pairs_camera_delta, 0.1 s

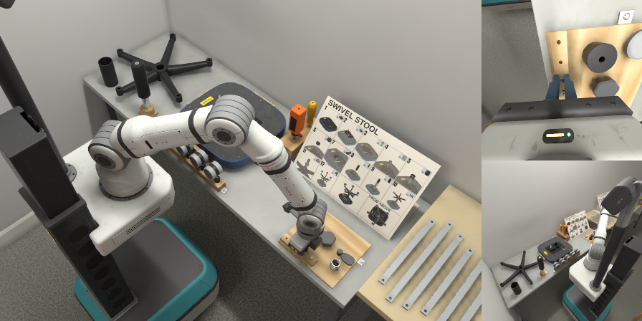R 195 280 1370, -1 62 79, 71 -55 44, 10. Base. Camera 1965, 0 -62 -79

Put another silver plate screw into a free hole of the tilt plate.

position x=+0 y=-4 z=-5 rotation rx=+0.0 ry=+0.1 rz=+0.0 grip=-10 | base forward=+0 left=+0 turn_left=+0.0
